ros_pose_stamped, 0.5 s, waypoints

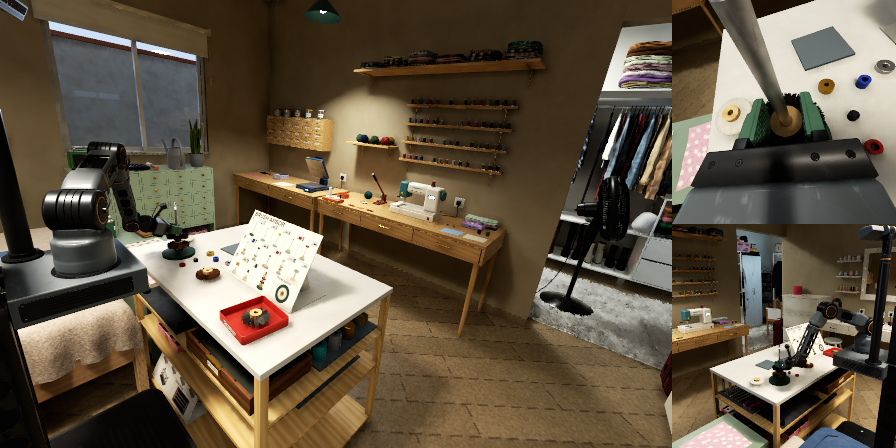R 455 393 908, 93 -8 -35, -9 -100 0, 38. Base. Camera -70 -1037 1428, 72 62 -31, 67 -74 8
pose: {position: {x: 0.4554, y: 0.3929, z: 0.9080}, orientation: {x: 0.820, y: -0.038, z: 0.570, w: 0.023}}
gripper: {position: 0.0380}
base: {forward: 0.0000, left: 0.0000, turn_left: 0.000}

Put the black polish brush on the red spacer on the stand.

pose: {position: {x: 0.4550, y: 0.3925, z: 0.9069}, orientation: {x: 0.821, y: -0.037, z: 0.569, w: 0.024}}
gripper: {position: 0.0560}
